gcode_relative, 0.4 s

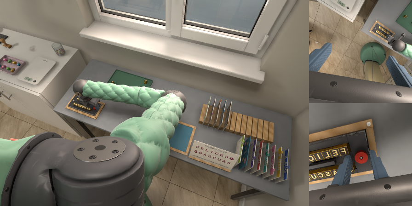R 593 115 796, 1 0 -100, -31 -95 0, 35. L 678 426 1415, 0 0 -100, 0 -100 0, 110. Base. Camera 46 -337 1783, 51 7 -85, 7 -100 -4

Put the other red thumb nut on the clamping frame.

T1 G91 G1 X0.4 Y0.1 Z25.1 A0.0 B0.5 C0.1 S60.3
T2 G91 G1 X0.2 Y-0.1 Z-0.1
